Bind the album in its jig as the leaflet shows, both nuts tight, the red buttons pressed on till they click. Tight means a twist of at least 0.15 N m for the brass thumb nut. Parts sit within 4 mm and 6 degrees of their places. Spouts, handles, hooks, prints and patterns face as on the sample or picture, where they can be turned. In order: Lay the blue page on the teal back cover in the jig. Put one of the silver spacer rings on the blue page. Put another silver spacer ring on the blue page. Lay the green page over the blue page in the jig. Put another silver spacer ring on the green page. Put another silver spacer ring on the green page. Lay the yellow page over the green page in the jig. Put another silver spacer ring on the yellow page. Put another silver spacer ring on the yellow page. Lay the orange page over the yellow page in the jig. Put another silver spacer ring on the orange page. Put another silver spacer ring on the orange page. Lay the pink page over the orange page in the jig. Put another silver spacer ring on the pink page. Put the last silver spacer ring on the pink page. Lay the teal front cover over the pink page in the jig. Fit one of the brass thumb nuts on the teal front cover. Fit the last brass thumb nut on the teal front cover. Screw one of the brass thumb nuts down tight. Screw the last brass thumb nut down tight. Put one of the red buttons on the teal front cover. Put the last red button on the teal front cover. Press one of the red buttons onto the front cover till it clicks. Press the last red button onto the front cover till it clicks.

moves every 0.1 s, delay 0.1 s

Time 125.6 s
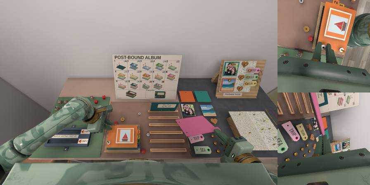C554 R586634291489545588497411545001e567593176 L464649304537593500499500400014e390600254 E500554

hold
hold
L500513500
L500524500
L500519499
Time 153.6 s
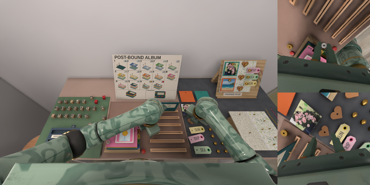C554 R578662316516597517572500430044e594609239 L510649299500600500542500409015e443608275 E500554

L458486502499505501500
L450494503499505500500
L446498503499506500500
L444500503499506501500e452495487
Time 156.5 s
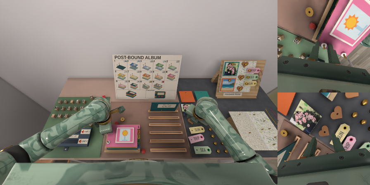C554 R579662316516597517572500430044e594609239 L462655303500600500525500403025e402605262 E500554

hold
L500500500
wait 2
R499499501501498500500 L500492500
R498499502503495501500 L500482500500501500500
R498498504505490502500 L501469499500504500500
R498497506507486503482 L504460497500507500512
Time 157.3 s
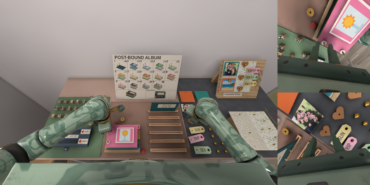C554 R578662317513597522577504436044e597608237 L462647303500600500522500402025e401603265 E500554

R497496508508485504500 L510461494500510500500e499489522
R496496507508484504500 L516470490500512500500
R496496507509483504500 L519485487500511500500
R496496507509483504500 L519499486499510500500e510500510
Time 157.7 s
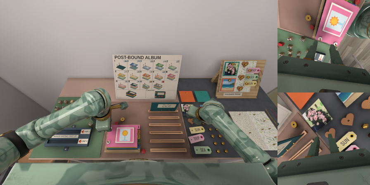C554 R576660321501594535589515458026e604604234 L468635299500600501506501400037e402599274 E500554

R496496507509484504500 L514504490499507500500e507501506
R496496507509484504500 L508504495500504500500e503499504
R495495506508484504500 L504502497500502499500
R495495506508484504500
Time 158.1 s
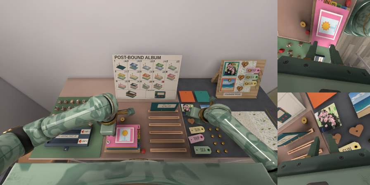C554 R575659324488589545595523480026e609600233 L472637296500600500499500400037e404599275 E500554

R496496506509484504500
R496496506509483504500
R495496505508483504500
R495495505508483504500
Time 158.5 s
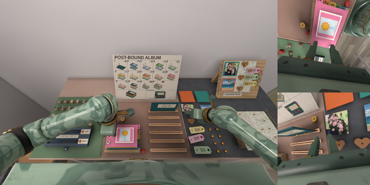C554 R573657326472581551596529508026e614594233 L472637296500600500499500400037e404599275 E500554

R495495505509483504500
R495495505509484504500e508491508
R496495505508484504500e505494508
R496495504508483504500e502497508
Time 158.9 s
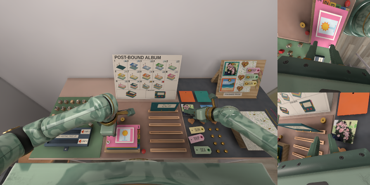C554 R571655329455573552589531534026e619589236 L472636296500600500499500400037e404599275 E500554

R496495504509483504500
R495495504509483504500
R494494504509483504500
R495494504509483504500
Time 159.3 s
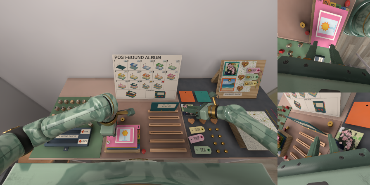C554 R569653331437562546573529562026e617591240 L472636296500600500499500400037e404599275 E500554

R496495504509483504500
R496495504509484504500
R496496503509484504500
R496496502508484503500
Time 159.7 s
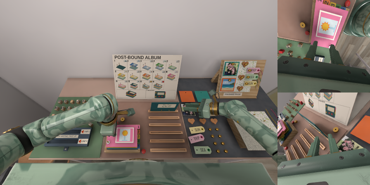C554 R568651332424554538556524579026e614594243 L472636296500600500499500400037e404599275 E500554

R496495503508484503500
R496495503508483504500
R497496502509483504500
R497496502509484503500
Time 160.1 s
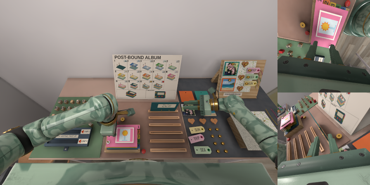C554 R566649334414545523533515593026e609597252 L472636296500600500499500400037e404599275 E500554

R497496502508484503500
R498496502507484503500
R498496502507486503500
R498497501505490502500
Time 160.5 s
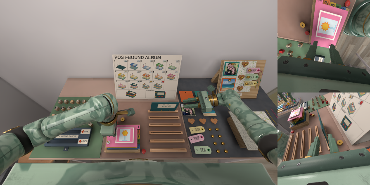C554 R565648335408539507510504599026e603596264 L472636296500600500499500400037e404599275 E500554

R499498500503494501500
R500499500
hold
hold
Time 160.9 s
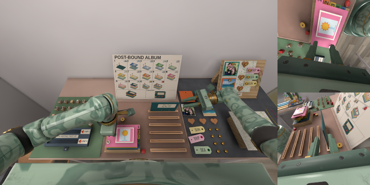C554 R565647335407537502502500600026e600595270 L472636296500600500499500400037e404599275 E500554

R496501500
R491503500
R483507500
R477509501
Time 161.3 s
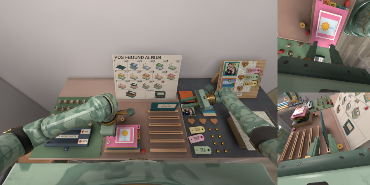C554 R562648335407537502502500600026e599596270 L472636296500600500499500400037e404599275 E500554

R480508500
R488505500
R495502500
R498500500
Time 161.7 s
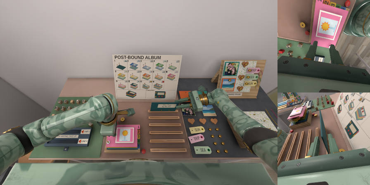C554 R555651336407537502502500600026e595598270 L472636296500600500499500400037e404599275 E500554

hold
hold
R501499499500500500474
hold
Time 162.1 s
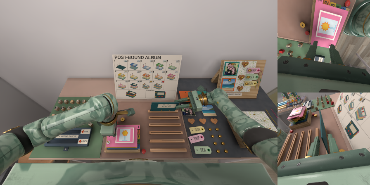C554 R554651336407538502502500600025e595598270 L472636296500600500499500400037e404599275 E500554

R500500500
hold
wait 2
R500499499
R500493499
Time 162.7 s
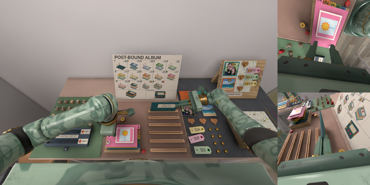C554 R555651336407538502502500600002e595598270 L472636296500600500499500400037e404599275 E500554

R500487498499500500500
R500484494496500500500
R499484488491499500500
R499486483486499501500
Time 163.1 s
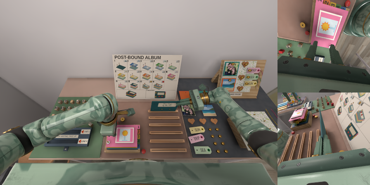C554 R555647334408538502503502600002e599598267 L472636296500600500499500400037e404599275 E500554

R499489480483500501500
R500490478481500501500
R500490477481500500500
R499491476481500500500
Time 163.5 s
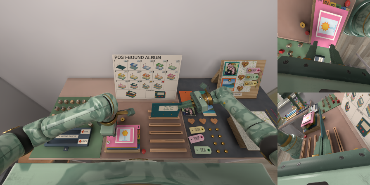C554 R554641325407536491502530595002e606595262 L472636296500600500499500400037e404599275 E500554

R499490477481500501500
R499490478481499501500
R499491478482499500500
R495492478482500500500
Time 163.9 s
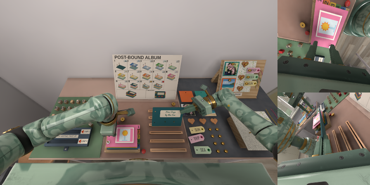C554 R553638317407532482502553585002e609594259 L472636296500600500499500400037e404599275 E500554

R490493480481500500500
R480496484481500500500
R470500488481500499500
R462503491481500499500e488507508
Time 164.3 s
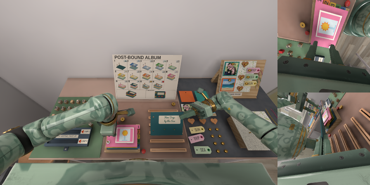C554 R548635308407526474502575567002e611593257 L472636296500600500499500400037e404599275 E500554

R460504492482501498500
R460504492482501498500
R459504491482501499500
R462507492482501499500e476516504
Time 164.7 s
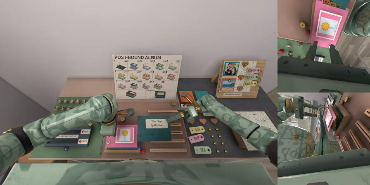C554 R531637305407519469504590543002e605596260 L472636296500600500499500400037e404599275 E500554

R465510494482501498500e473517503
R465511496483501498500e469517503
R464511497484500498500e468515504
R463508498487500499500e470512504
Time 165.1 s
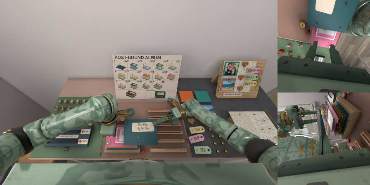C554 R515641303407511465506598517002e594604262 L472637296500600500499500400037e404599275 E500554

R465504499490501499500e472511501
R476501500494501499500e480507499
R488500499
R496499499499500500500
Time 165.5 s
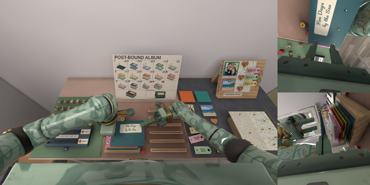C554 R501644302407507464507600501002e582608264 L472637296500600500499500400037e404599275 E500554

hold
hold
R497501500
R493502500500501501500
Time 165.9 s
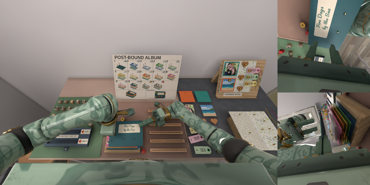C554 R500644302407507464507600500002e581608264 L472637296500600500499500400037e404599275 E500554

R488503500
R486504499
R489504499499500501500
R494504499
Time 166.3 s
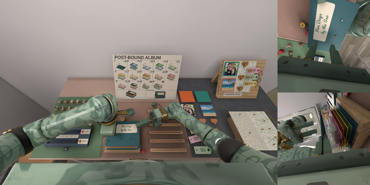C554 R495645302407506465506600500002e577609264 L472637296500600500499500400037e404599275 E500554

R498504500
R500503500
R501505500
R500507500
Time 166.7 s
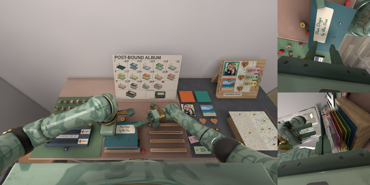C554 R494647302406505465505600499002e574610265 L472637296500600500499500400037e404599275 E500554

R500510500
R500511500
R500507500
hold
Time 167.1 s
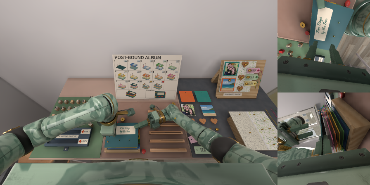C554 R494651302406504465505600499002e572610266 L472637296500600500499500400037e404599275 E500554

hold
hold
hold
R500500499500500500512 L500501503500497500500
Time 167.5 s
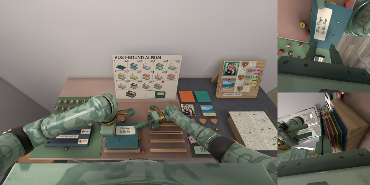C554 R494652302406505465505600499002e571610267 L472637296500600500499500400037e404599275 E500554

L501503506500494500500
R499500499 L502505511500489500500
L502507516500485500500
L502509519500483500500
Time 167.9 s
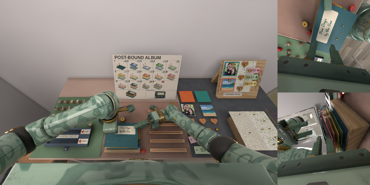C554 R494651303406505465505600499013e571610267 L473638300500600500511500401037e405599276 E500554

L502509519500482500500
R501500499 L502509520501481500500
R504500500 L502509520501481500500e511505501
R512500502e503502496 L503508520501481500500e512505501
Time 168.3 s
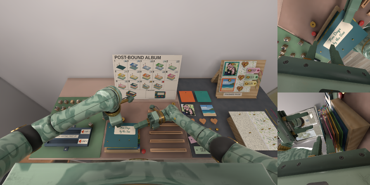C554 R494651302406505465505600499013e571610266 L474643308500600500538500408037e409600277 E500554

R519500504e504502495 L502509519501481501500
R520500504e506499498 L503509519500482500500
R517499504e506497501 L503509519500482500500
R510499503 L502510517501481500500
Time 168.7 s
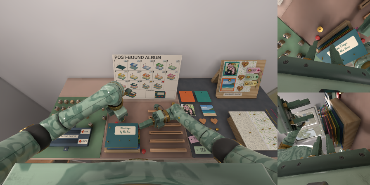C554 R502651304406505465505600499014e574610265 L475647318500600499565499424037e415602278 E500554

R504500502 L501513513501481500500
L500516508501481500500
L501518505501482500500
R499499499 L501520502501482500500
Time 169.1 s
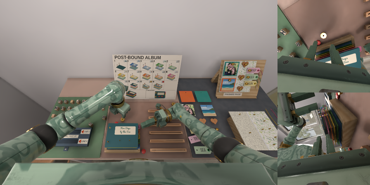C554 R503651305406504465505600499014e574609266 L476653322500600500582500443037e418603278 E500554

L500521500501482500500
L500519499500483500500
L500516499500485500500
L500510500501490500500
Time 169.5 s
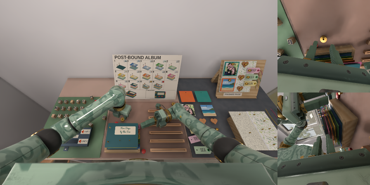C554 R503651304406505465505600499014e574610266 L476662322500600499594500467037e421606275 E500554

L500505500
L500502499500499500500
hold
hold
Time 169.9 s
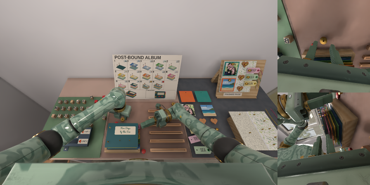C554 R503651304406505465505600499014e574609266 L476664322500600500596500473037e422607274 E500554

hold
R500495499
R501490497501500501500
R503490491501499502500
R504493486500499503500
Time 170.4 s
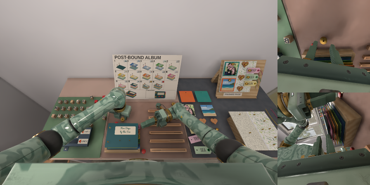C554 R503649303407504465505600500014e576610264 L476664322500600500596500473037e422607274 E500554

R503501484500499503500
R501508485500500503500
R496508490500500502500
R492504495
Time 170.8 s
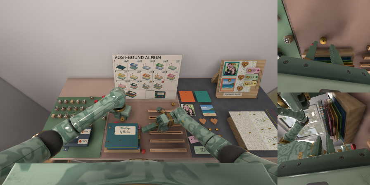C554 R504650297407500464500600500014e578611260 L476664322500600500596500473037e422607274 E500554

R490501498
R491500499
R494500500
R497500500
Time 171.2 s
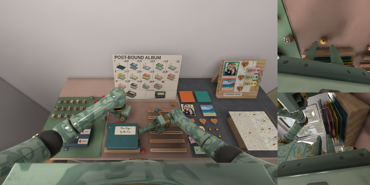C554 R500650296407500464500600500014e575612259 L476664322500600500596500473037e422607274 E500554

R498499500
R498499500
R498500500
hold
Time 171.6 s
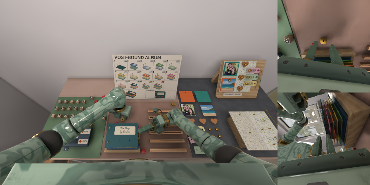C554 R499650297407500464500600500014e574612260 L476664322500600500596500473037e422607274 E500554

hold
R501499499
R508499499
R515500500
R517500500
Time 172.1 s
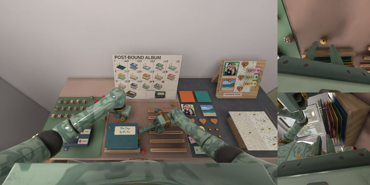C554 R502650297407500464500600500014e576612259 L476664322500600500596500473037e422607274 E500554

R514500500
R509500500
R504500500
hold
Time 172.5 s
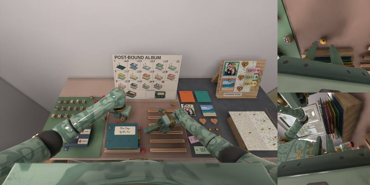C554 R507650297407500464500600500014e578611259 L476664322500600500596500473037e422607274 E500554

hold
hold
R502501502502499498500 L500502500500497500500
R506502506503499495500 L500504500500494500500
R511504512506498491500 L500508501500489500500
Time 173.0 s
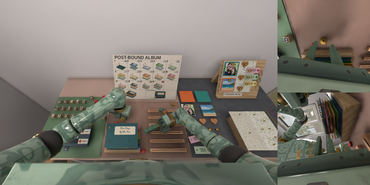C554 R507651297407503463502600502014e579611259 L476665322500600500597500476037e422607274 E500554

R516505516508497488523 L500512501501486500500
R518506518510496486500 L500515500501489500500
R519507519511496485500 L500515500500494500500
R519507520510497484500 L499512500500497500500
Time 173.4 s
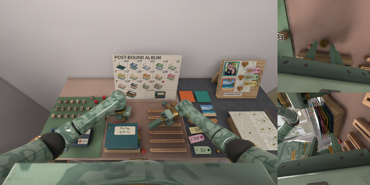C554 R514653304411525461521597514037e583608264 L476670323500600500600500492037e424608272 E500554

R520507521510497484500 L500508500
R520507521511496485500 L500504499
R521507520511496485500 L500501499500500499463
R520506521510496484500
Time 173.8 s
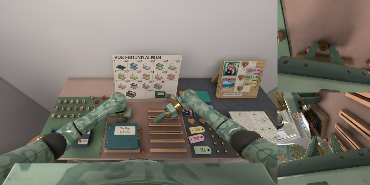C554 R525657314424553462543584532037e588602270 L476674323500600500600500494024e424608272 E500554

R520506521510497484500
R521506521510497485500 L500499500
R522506521510496485500 L500497500
R521505522511496484500 L500487500
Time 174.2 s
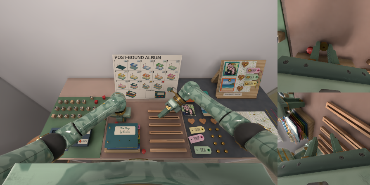C554 R533659322439572467558569544037e590599274 L476673323500600500600500494023e424608272 E500554

R521505522511496484500 L500474500500498500500
R521505522511496485500 L500461500500496501500
R522505522511497485500 L500453499500494501500
R522504522510497484500 L498453494500493500500
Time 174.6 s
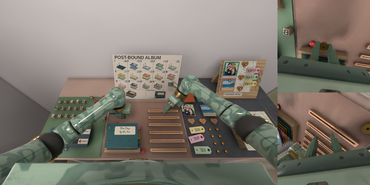C554 R544662333462590479569543558037e591594280 L476658323500600501600500499023e422607273 E500554

R522504522510496484500 L495459487500493500500
R522503523511496484500 L491470476499492501500
R521503522511497485500 L487480466499492501500
R519502520510497486500 L485490456499492500500
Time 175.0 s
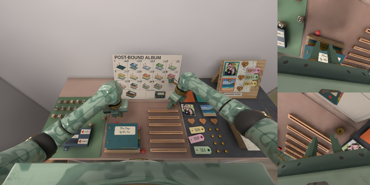C554 R552663342483598489573520565037e590592282 L473645315500600501600500509023e418607272 E500554

R517502517508497488500 L483497450499492500500e471502471
R512501512506498491500 L482499449499492500500e473501467
R506501506504499495500 L483499453499493500500e475499469
R502500502 L488500465499495500500
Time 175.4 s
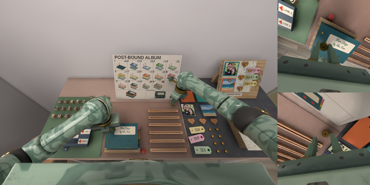C554 R559664348499600499572501569037e589591285 L465643295500600501598499521023e406607261 E500554

L493501479499497501500
L497501490
L499500496
hold
